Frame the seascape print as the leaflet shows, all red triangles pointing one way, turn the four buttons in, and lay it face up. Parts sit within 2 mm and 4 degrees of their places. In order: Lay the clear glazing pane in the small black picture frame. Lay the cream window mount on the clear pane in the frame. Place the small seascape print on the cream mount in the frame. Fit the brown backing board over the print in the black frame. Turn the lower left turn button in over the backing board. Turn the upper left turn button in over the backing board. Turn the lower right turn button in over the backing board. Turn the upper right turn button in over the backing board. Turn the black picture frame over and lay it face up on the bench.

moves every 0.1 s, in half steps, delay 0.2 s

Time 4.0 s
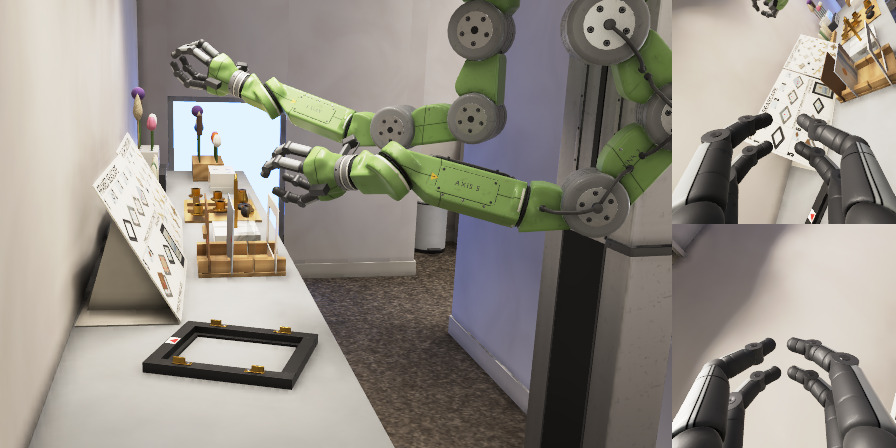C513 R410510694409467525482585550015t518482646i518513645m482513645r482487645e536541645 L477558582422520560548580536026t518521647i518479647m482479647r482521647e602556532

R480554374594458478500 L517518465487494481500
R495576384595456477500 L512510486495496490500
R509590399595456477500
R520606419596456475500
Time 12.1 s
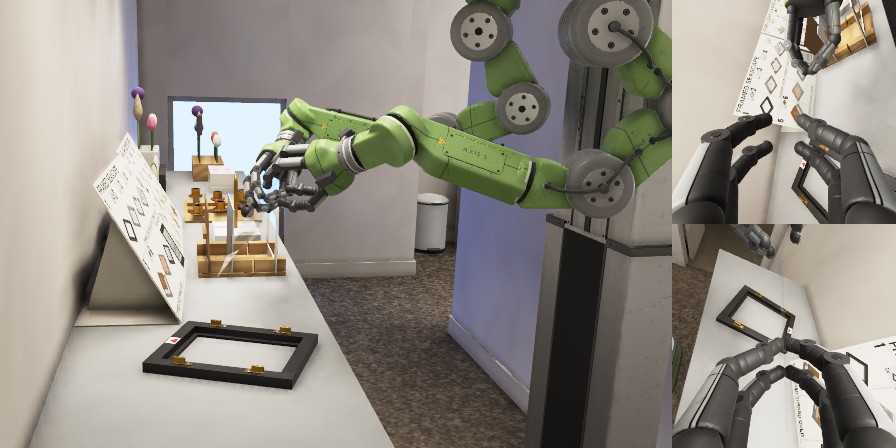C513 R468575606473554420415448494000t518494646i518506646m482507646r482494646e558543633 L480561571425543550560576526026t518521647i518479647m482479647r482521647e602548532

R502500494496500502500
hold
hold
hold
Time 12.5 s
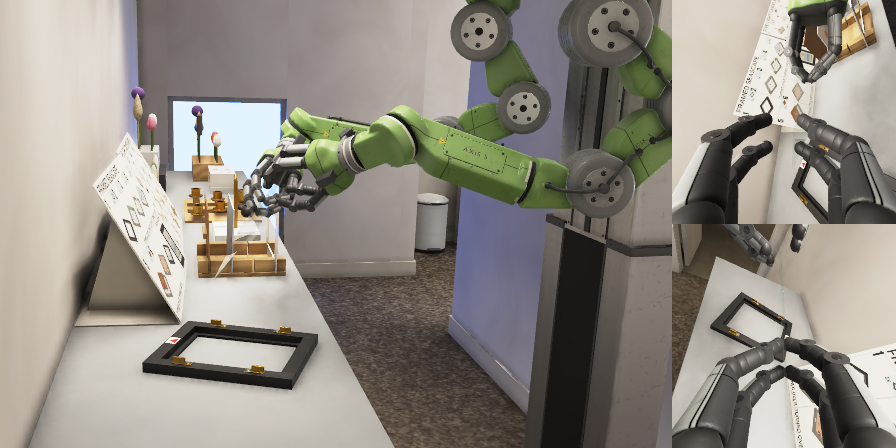C513 R468576603473549417416446495000t518494646i518506646m482507646r482494646e559545632 L480561571425543550560576526026t518521647i518479647m482479647r482521647e602548532

hold
hold
R504500501
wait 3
L499502504496506489500t500495500i500505500m500505500r500495500e476500503
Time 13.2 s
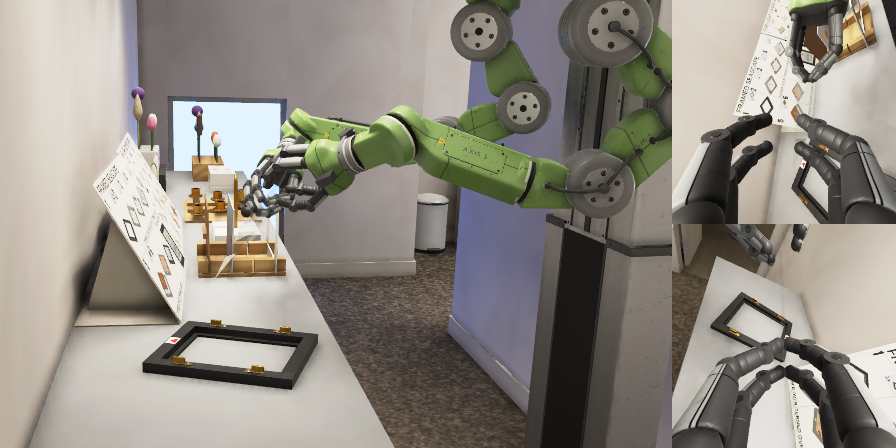C513 R468576603473549417416446496000t518494646i518506646m482507646r482494646e559545632 L480561571425543550560576526026t518521647i518479647m482479647r482521647e602548532

L496506510493512478500
L491508516491516468500t500498500i500502500m500502500r500498500e428488506
R500498500 L490512521489518461500t500495498i500508497m500508497r500492497e413486509
L489514519489516467500t500499500i500501500m500501500r500499500e418484508
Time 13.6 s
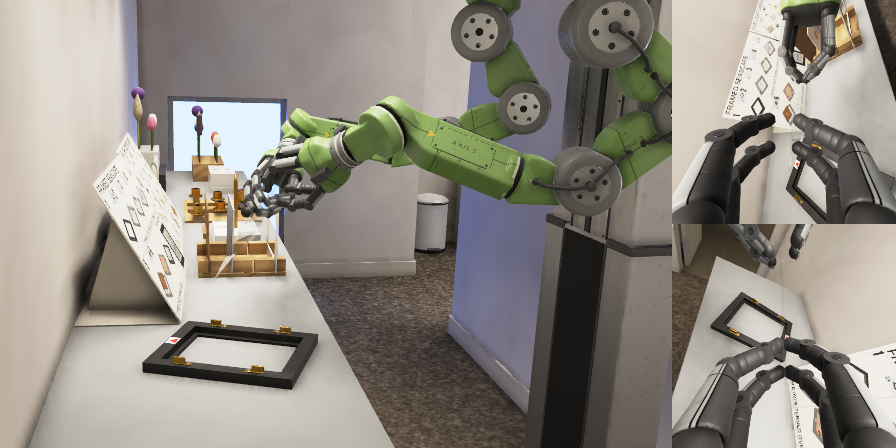C513 R468576603473549418416446495000t518494646i518506646m482507646r482494646e559546632 L479563573433552553569569519018t518517647i518483647m482483647r482517647e598548532

L488516516491512476500t500496499i500506498m500506498r500494498e438484507
L495510509496506486500t500500501i500499501m500499501r500501501
L500500503t500497501i500503501m500503501r500497501
Lt500497501
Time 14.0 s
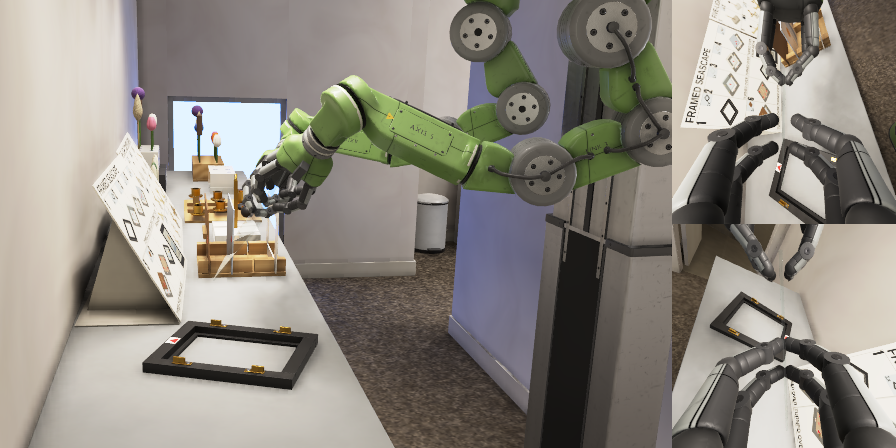C513 R468576603473550417416446496000t518494646i518506646m482507646r482494646e559546632 L476566577452568555584553507011t518514646i518487645m482487645r482513645e582545534

Lt500495500i500504500m500504500r500496500
Lt500495500i500505500m500505500r500495500
Rm500466478r500533478 Lt500495500i500505500m500505500r500495500
Lt500495500i500505500m500505500r500495500
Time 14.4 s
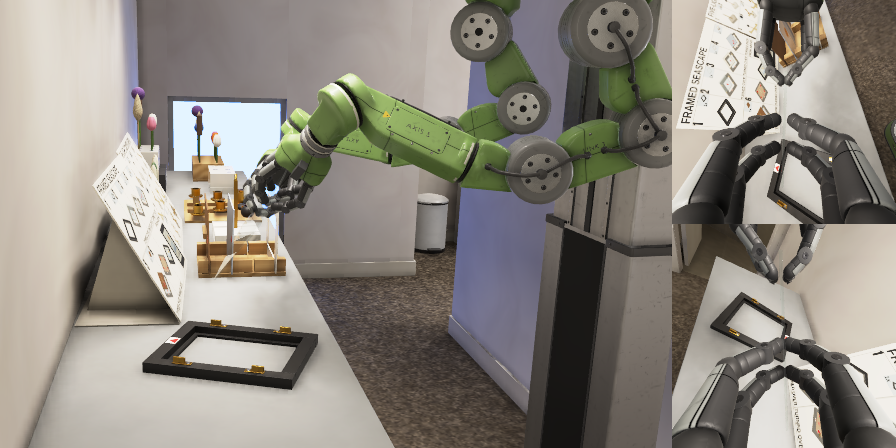C513 R468576603473549417416446496000t518494646i518506646m482507646r482494646e559545632 L477566577453569555585552507004t518510647i518490646m482490646r482510646e580544534

Lt500495498i500507497m500507497r500493497
Lt500486492i500521489m500521489r500480489
Lt500477486i500532479m500532479r500469479
Lt500476484i500534476m500534476r500467477
R503498500 Lt500477485m500533477
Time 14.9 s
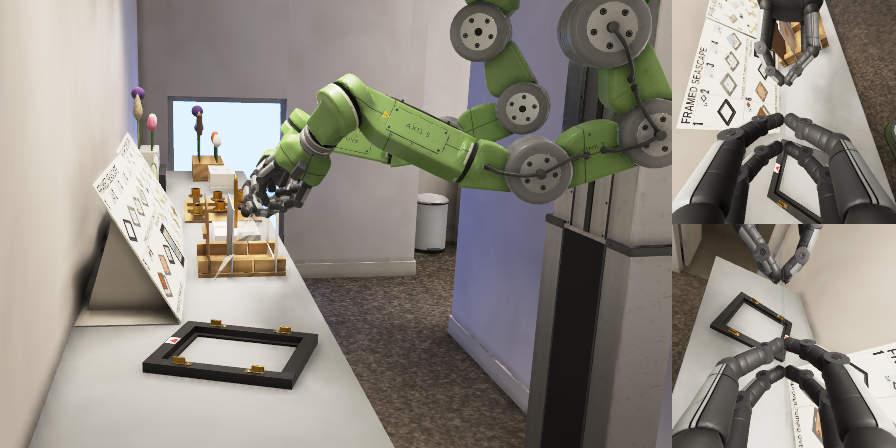C513 R468576603473549417416446496000t518494646i518506646m482507646r482494646e559545632 L476566577453569555585552507000t518506646i518493646m482493646r482506646e580544534

Li500533477r500468478
Lt500477486
Li500533478
hold
Rt500517490i500473483m500474485r500526484
Rt500506497i500490495m500490496r500510496
Rt500499500i500501500m500501500r500499500
Rt500499500i500501500r500499500
Rt500499500i500501500m500501500r500499500
R503498500t500498499i500501499m500502499r500499499
Rt500494499i500506499m500506499r500494499
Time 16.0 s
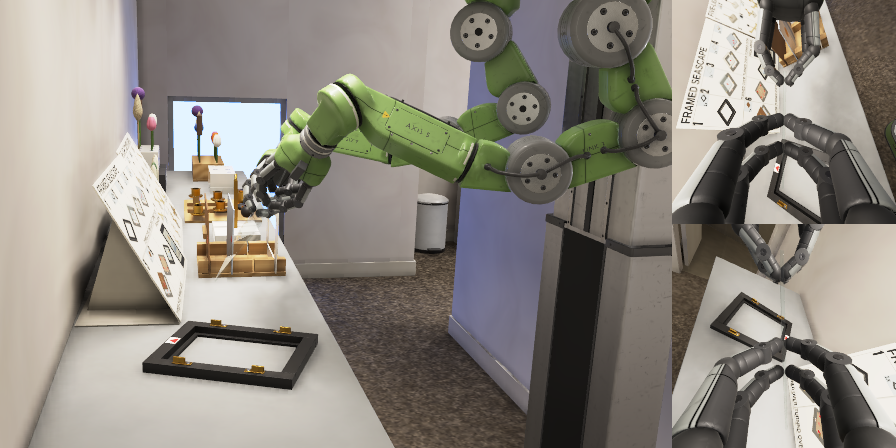C513 R468576603473549417416446496001t518492646i518509647m482509647r482492647e559545632 L476566577453569555585552507000t518506646i518493646m482494646r482506646e580544534

Rt500492501i500508500m500508500r500490500
Rt500494501r500492500
Rr500496501
hold
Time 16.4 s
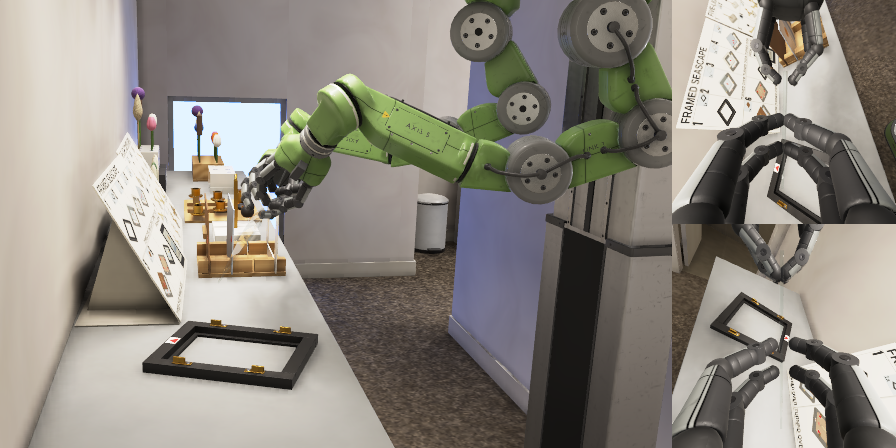C513 R468576604473549417416446496014t518485646i518515646m482515646r482485646e559545632 L476566577453569555585552507000t518506646i518493646m482494646r482506645e580544534

hold
R503496503
R510486519
R515476540e499502507 L504494495e500498500
R515476559507496498500e487502515 L511480481504496493500e493500496
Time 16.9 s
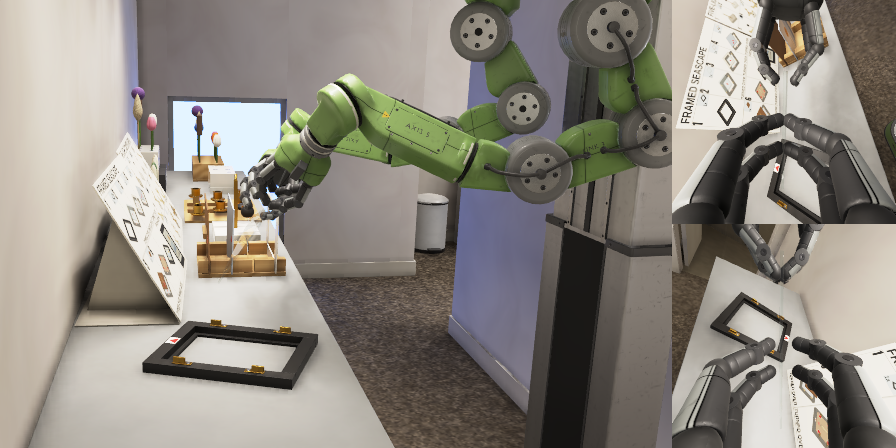C513 R468576604473549417416446496018t518483646i518517647m482517646r482482647e559545632 L476566577453569555585552507000t518506646i518493646m482494646r482506645e580544534

R509482572514492493500e466494524 L519462463507492480500e483498493
R499492592529488488500e443474535 L526436446511492470500e465484488
R490504611544484486500e429456542 L533420435512494462500e452470482
R487510621553484485500 L536422422504500469500e454466476
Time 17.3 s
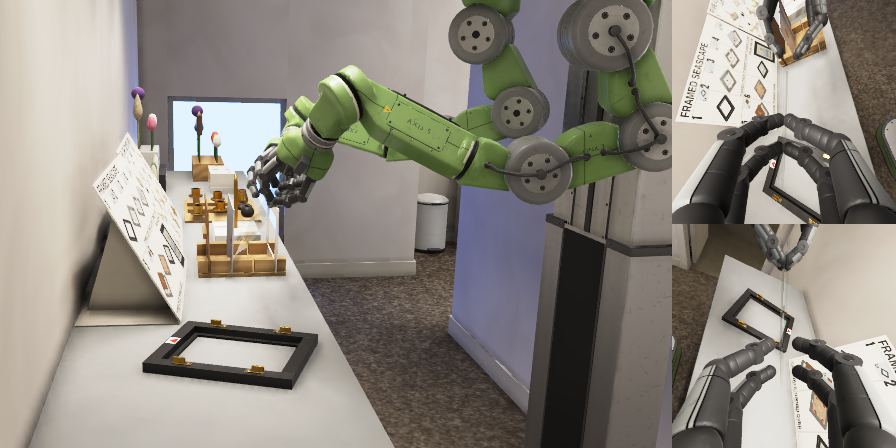C513 R471571616476554419415448491018t518483646i518517647m482517646r482482647e556545635 L478563573456571555588546511000t518506646i518493646m482494646r482506645e579544534

R487514624554488486500 L534438413496508483500e463472473
R493512624554496486500 L524474415489514506500
R496508624555506489500 L513512424481518528500
R498506623555514489500 L503548433473520546500
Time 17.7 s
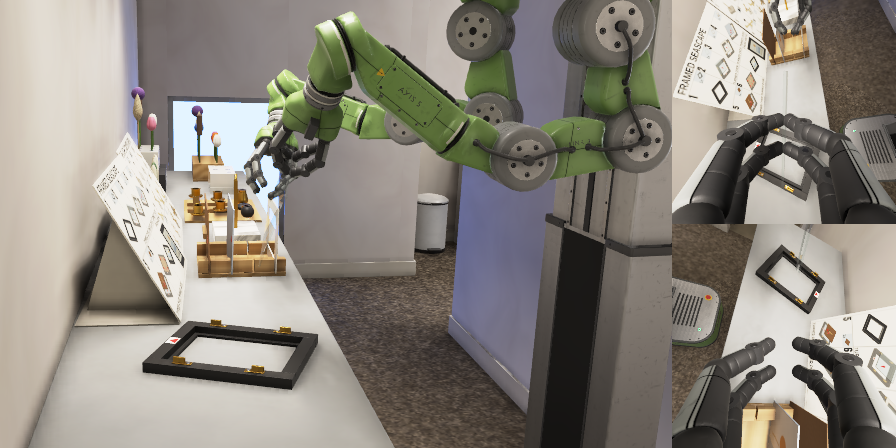C513 R468575642490580441413464466018t518483646i518517647m482517646r482482647e542536644 L486547557471576558595527513000t518506646i518493646m482494646r482506645e571538529

R500506622553522488500 L495574439470520556500
R499506613547526488500 L488590450470518559500
R501506599542528489500 L484596457471514557500
R503508569532522491500 L486604464475508553500
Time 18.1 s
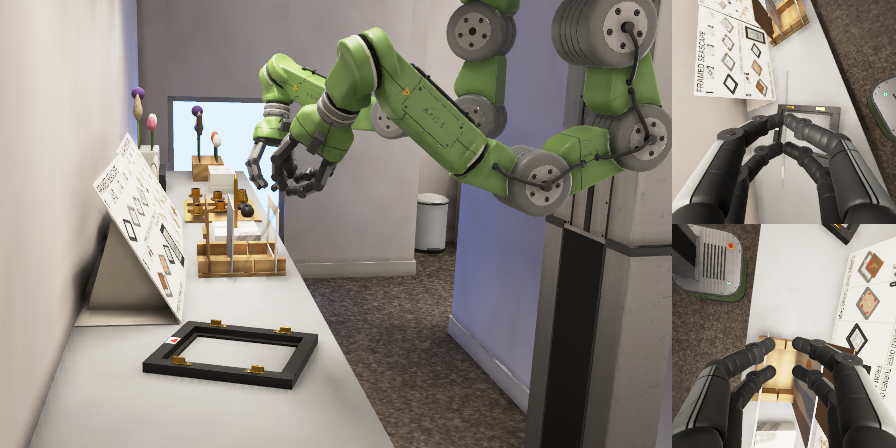C513 R467577670495597475407486465018t518483646i518517647m482517646r482482647e536535649 L485556542455575549583555493000t518506646i518493646m482494646r482506645e577550527

R503510540521516494500 L489606470480502544500
R503506518511508496500e496494499 L496584480488498529500e553540515
L501556490494498516500
L501530496i500534477r500469480
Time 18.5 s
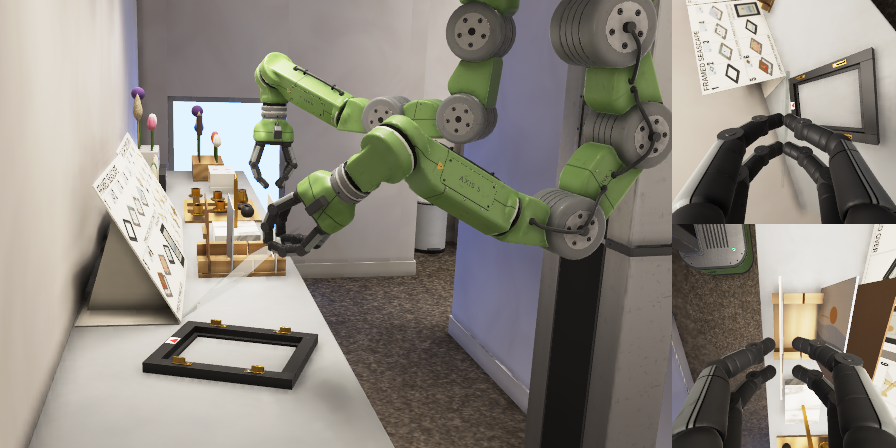C513 R467580686500600498402499479018t518483646i518517647m482517646r482482647e533537651 L481578534432562540557579475000t518506646i518493646m482494646r482506645e593565530

L501514498
L501504498502500501500
hold
hold
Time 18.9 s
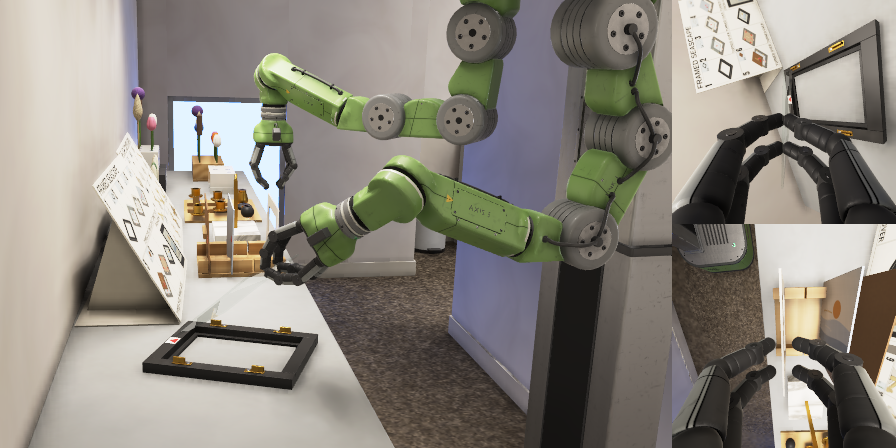C513 R467580687500600500402500480018t518483646i518517647m482517646r482482647e532536651 L481586533428558538551581473000t518506646i518493646m482494646r482506645e597568532

hold
L501522498
L500542500
L499546502
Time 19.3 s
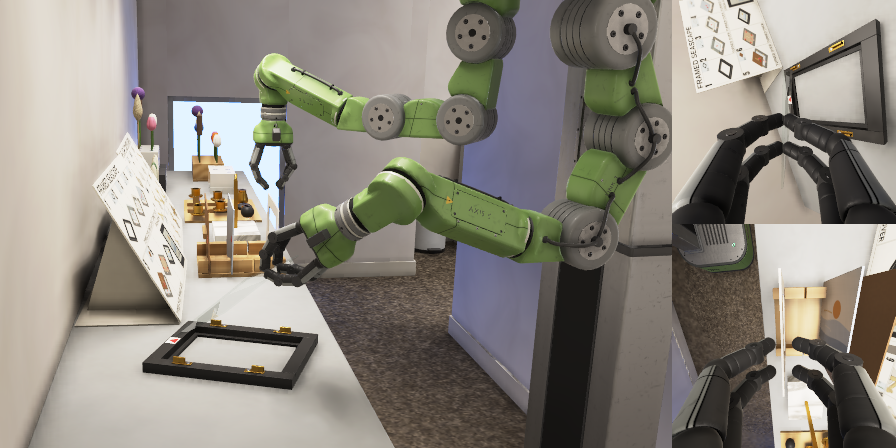C513 R467580687500600500402500480018t518483646i518517647m482517646r482482647e533536651 L481587533428558538551582473000t518506646i518493646m482494646r482506645e597569532

L502540501
L504536501500498503500
R503500497 L505530504499496502500
R503518497 L502520513500488500500
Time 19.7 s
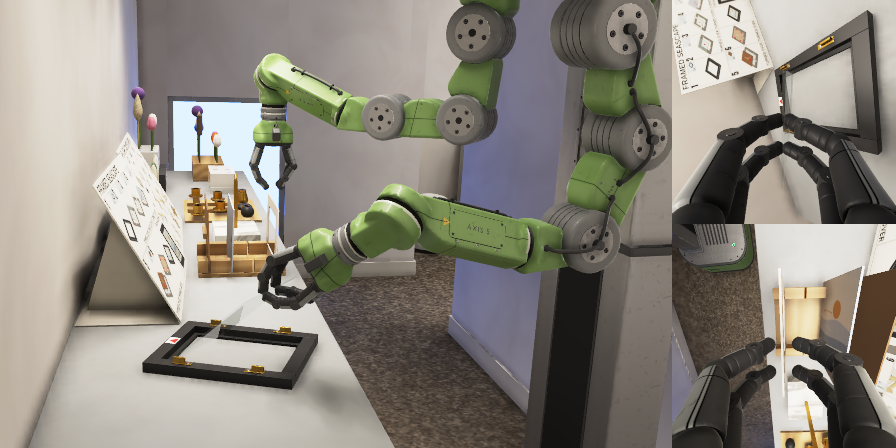C513 R467580687500600500402500480018t518483646i518517647m482517646r482482647e533536651 L480597533428558538551582473000t518506646i518493646m482493646r482506645e598570532

R501536498 L502512523500482500500
R502542501 L499506531500478500500
R503540500 L498502536501474498500
R501536498 L497498534500474500500
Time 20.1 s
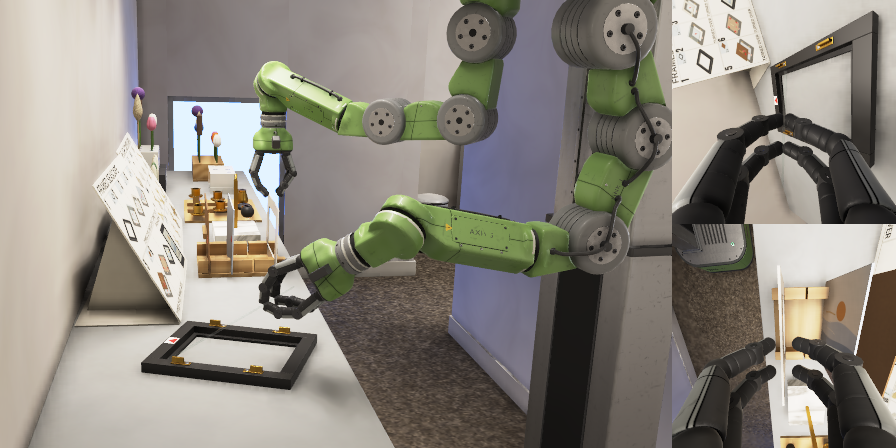C513 R467585687500600500402500480018t518483646i518517647m482517646r482482647e533538650 L480601537424558531553582478000t518506646i518493646m482494646r482506645e602570533

R501530498 L496498531502478501500
R503518497 L493496523502484501500
L492498512
L495498503500498500500
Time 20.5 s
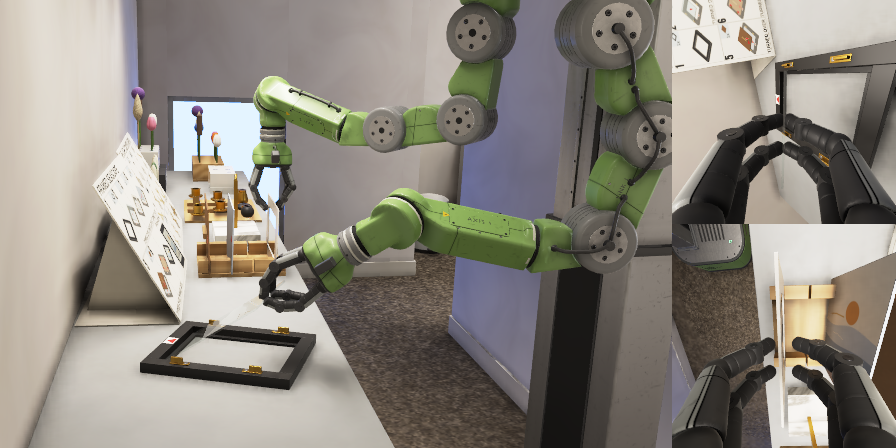C513 R467593687501600500402501480018t518483646i518517647m482517646r482482647e533542650 L478601544420557517556582488000t518506646i518493646m482494646r482506645e606570532

hold
hold
Rt500502500i500497500m500498500r500504499 Lt500483491i500527484m500526485r500476486
Rt500504500i500495500m500495500r500506499 Lt500494497i500510496m500510496r500491496
Rt500504500i500495500 Lt500501500i500499500m500499500r500501500
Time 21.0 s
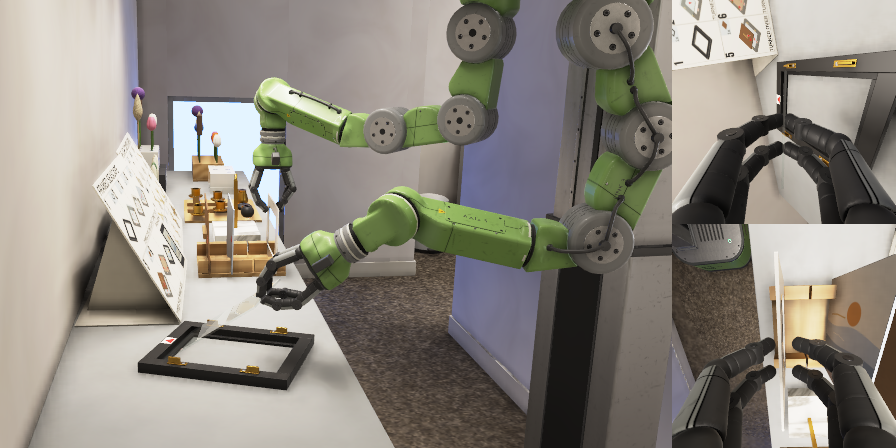C513 R467593687500600500402500480018t518483646i518517647m482517646r482482647e534543650 L477601545420557515556582489000t518506646i518493646m482494646r482506645e605570532

Rt500504500i500495500m500495500r500505500 Lm500499500
Rt500504500i500495500m500495500r500504500 Lt500501500i500498500m500498500r500501500
Rt500504500i500495500m500495500r500504500 Lt500501499i500498499m500498499r500501499
Rt500504500i500495500m500495500r500505500 Lt500505500i500495500m500495500r500505500
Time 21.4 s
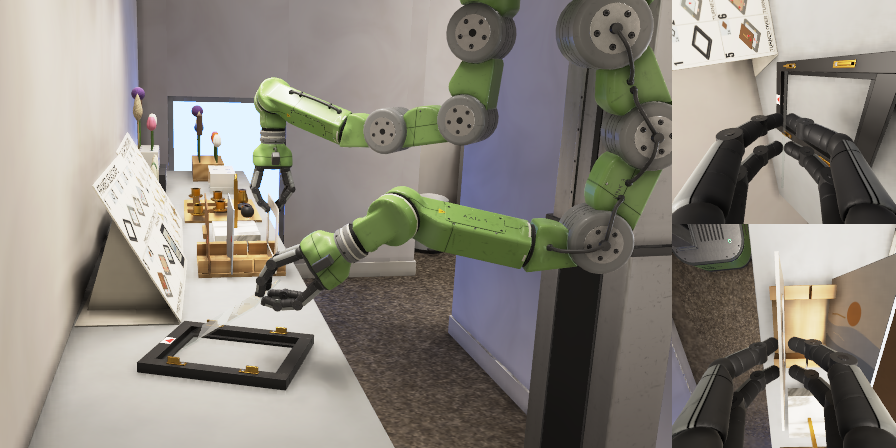C513 R467593687500600500402500480008t518488646i518512647m482512647r482488646e534543650 L477601545420557516556582489001t518508646i518492646m482492646r482508646e605570532

Rt500504500i500495500m500495500r500505500 Lt500510500i500491500m500491500r500511500
Rt500503498i500493497m500494497r500506497 Lr500509501
R503498500t500512493i500480488m500481489r500519489
Rt500521487i500469479m500469479r500530480 Li500497500
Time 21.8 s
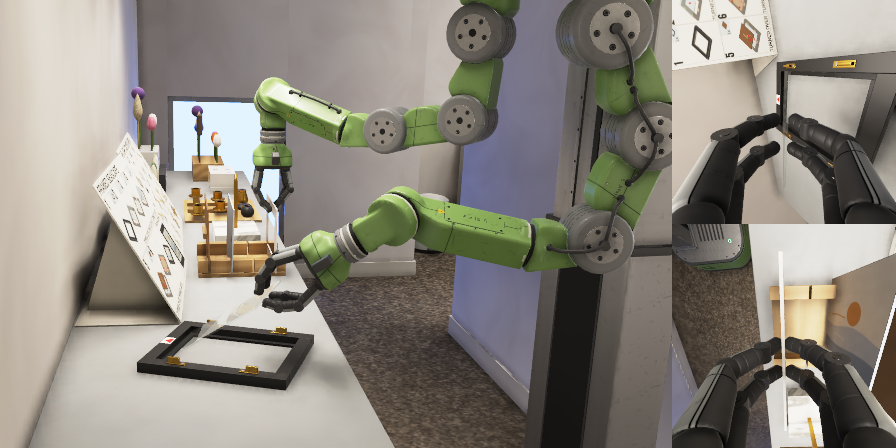C513 R467593687500600500402500480000t518492647i518508647m482508647r482492647e534543650 L477601545420557516556582489011t518514646i518487646m482487646r482514646e605570532

Rt500524486i500467477m500467477r500534477
Rm500468478r500533478
Rt500522487m500468479 Lm500499500
hold
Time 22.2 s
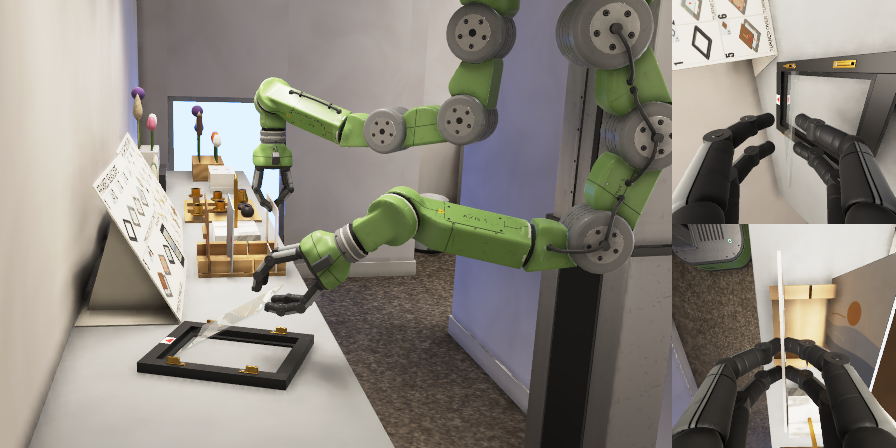C513 R467593687500600500402500480000t518493645i518506646m482506645r482493645e533543650 L477601545420557516556582489022t518519646i518481646m482482646r482519647e605570532

hold
R501486498 L510518498498500490500
R501472498 L517536496496500478500
R503466497 L518546495495500472500
R504468498 L517548496495500469500
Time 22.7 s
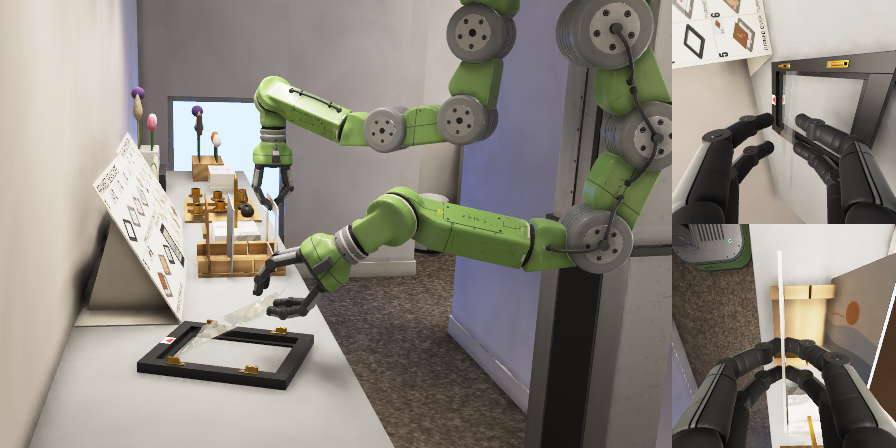C513 R467592687500600500402500480000t518493645i518506646m482506645r482493645e533542650 L478604545423562515561579488022t518519646i518481646m482481646r482519647e604570532

R503468497 L515548498494500468500
R501468493 L513542498494500471500
R502468467500502503500 L511534496496500478500
R501468438499504507500 L511526496496500483500
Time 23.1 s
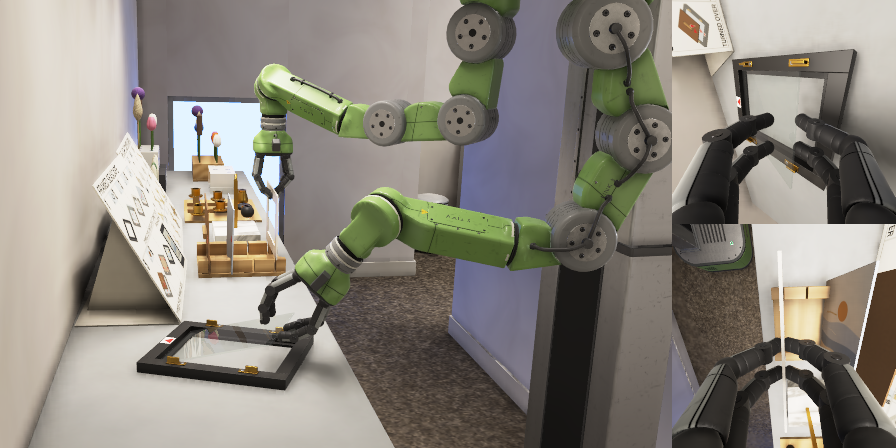C513 R467585687500600500402500480000t518493645i518506646m482506645r482493645e533539650 L482615544439578512577562485022t518519646i518481646m482481646r482519647e598569532

R502470403495502509500e530502457 L512516495498500487500
R503472378487502512500e534508458 L515506495498500490500
R504476368471498518500e542502465 L518498495498500493500e500502500
R504484368457492518500e542502476 L520490496t500502500i500498500m500498500r500502500
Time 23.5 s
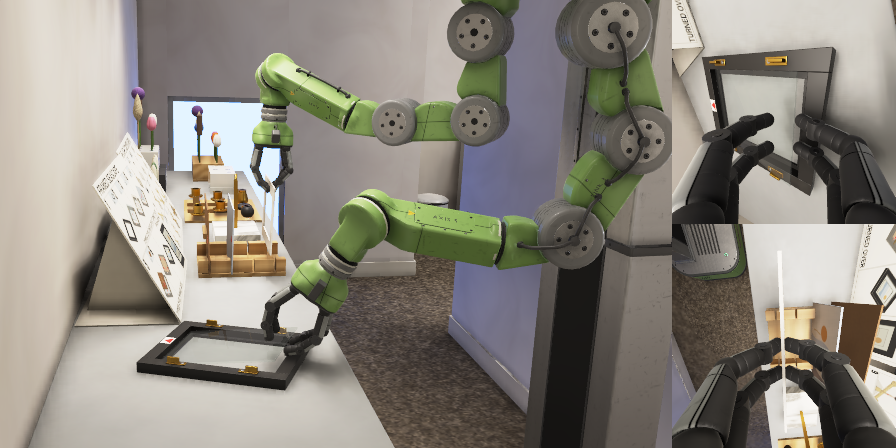C513 R467579671494600498402494482000t518493645i518506646m482506645r482493645e537537644 L484620544448585510583553484022t518519646i518481646m482481646r482519647e594569533

R505488369448488521500e539514483 L520468499503500500500
R505490369441486522500e539528486 L519444503507500504500
R507494368436486521500 L512420516519498511500
R508498369435486523500 L506400532534498519500
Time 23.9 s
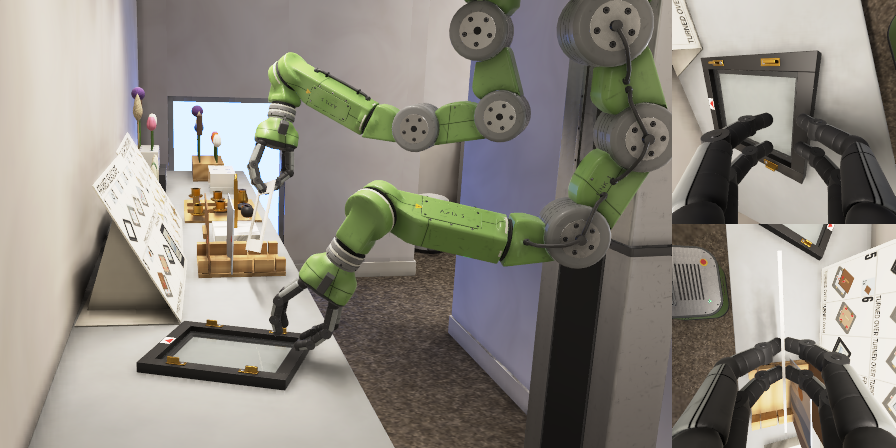C513 R467575642481592467405474481000t518493645i518506646m482506645r482493645e547539638 L488615543450586511584551484026t518521646i518479646m482479646r482521647e596568532

R507502379438486523500 L497386546541498523500
R507506395445488521500 L491380553541498523500
R504508419458494514500 L486380559540500524500
R502510446471496509500 L483384559538500523500
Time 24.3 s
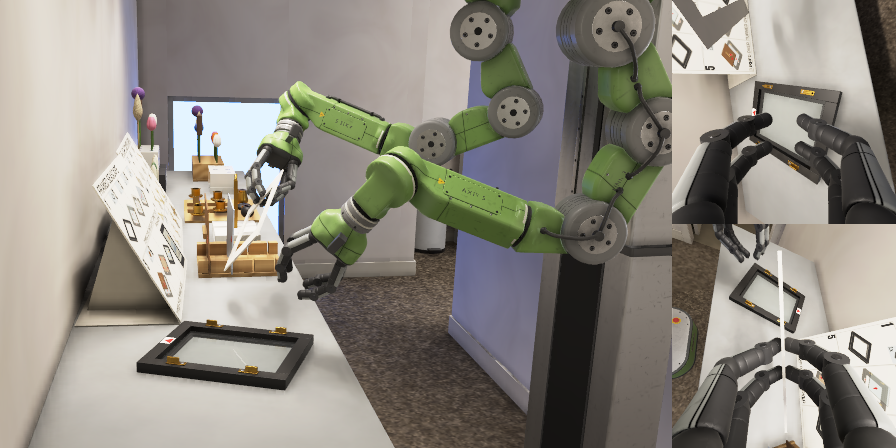C513 R468574614474565428413453488000t518493645i518506646m482506645r482493645e555546634 L488593551438573529576565500026t518521646i518479646m482479646r482521647e601566532

R502506473483498507500 L478390558534500522500
L478404555528502519500e479502500
L482434545522502514500e479504500
L485466529513500509500e487504499
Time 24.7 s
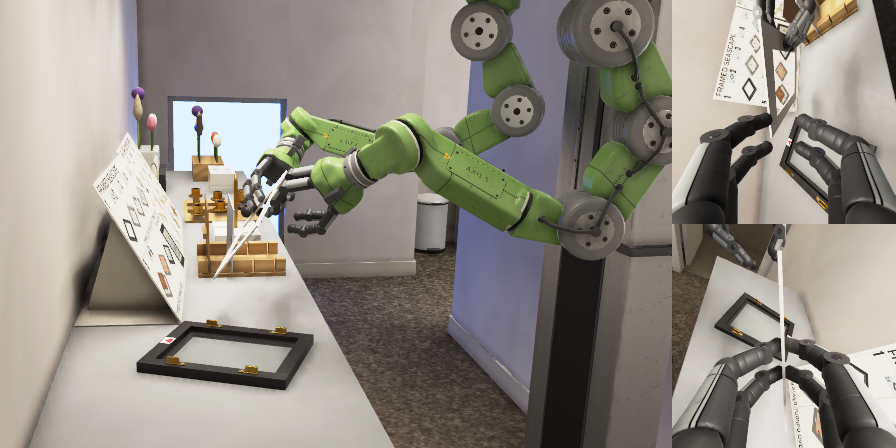C513 R468576603473550418416446495000t518493645i518506646m482506645r482493645e559551632 L483568565428552545565574518026t518521646i518479646m482479646r482521647e600565532

Re500498500 L491486516508500507500e492504501
L498494506
L502498501
hold
